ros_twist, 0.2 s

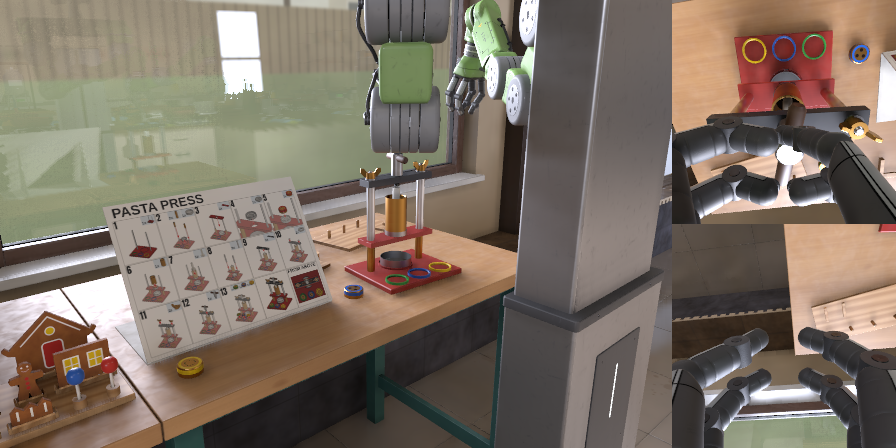R 535 -513 384, 24 -3 -97, 9 100 0, 22, tips 18 -19 146, 18 19 147, -18 19 147, -18 -19 147. L 420 -160 322, -2 0 -100, 18 98 0, 0, tips 0 0 147, 18 -11 108, -18 -11 108, -18 11 108. Base. Camera -466 766 509, 75 -60 -28, -63 -78 -2

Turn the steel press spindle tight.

right_twist: {linear: {x: 0.000, y: 0.000, z: 0.000}, angular: {x: 0.00, y: 0.00, z: 0.00}}
right_gripper: {position: 0.023}
right_thumb: {thumb_x: 0.000, thumb_y: 0.000, thumb_z: 0.000}
right_index: {index_x: 0.000, index_y: 0.000, index_z: 0.000}
right_middle: {middle_x: 0.000, middle_y: 0.000, middle_z: 0.000}
right_ring: {ring_x: 0.000, ring_y: 0.000, ring_z: 0.000}
left_twist: {linear: {x: 0.089, y: 0.004, z: 0.023}, angular: {x: 0.00, y: 0.00, z: 0.00}}
left_gripper: {position: 0.000}
left_thumb: {thumb_x: 0.000, thumb_y: 0.000, thumb_z: 0.000}
left_index: {index_x: 0.000, index_y: 0.000, index_z: 0.000}
left_middle: {middle_x: 0.000, middle_y: 0.000, middle_z: 0.000}
left_ring: {ring_x: 0.000, ring_y: 0.000, ring_z: 0.000}
cmd_vel: {linear: {x: 0.000, y: 0.000}, angular: {z: 0.00}}
